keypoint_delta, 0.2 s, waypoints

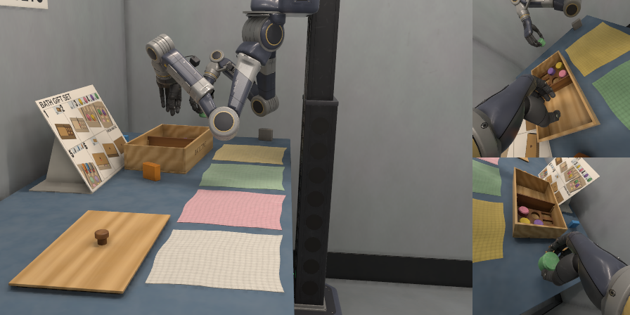R -127 342 2080, 9 99 -9, -71 0 -71, 38, tips 16 21 124, 21 74 126, 4 75 125, -12 69 122, -27 70 109. L -202 273 1632, 0 100 0, -10 0 -100, 30, tips 15 -24 124, 21 -69 125, 4 -69 125, -12 -70 121, -27 -72 109. Base. Camera 475, 0 26 97, 100 -2 0

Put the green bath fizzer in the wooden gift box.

R486495463493499489513499509t501516496i499489498m500495499r500500500l500500500 L500501500t500500500i500500500m500500500r500501500l500499500 B500500500
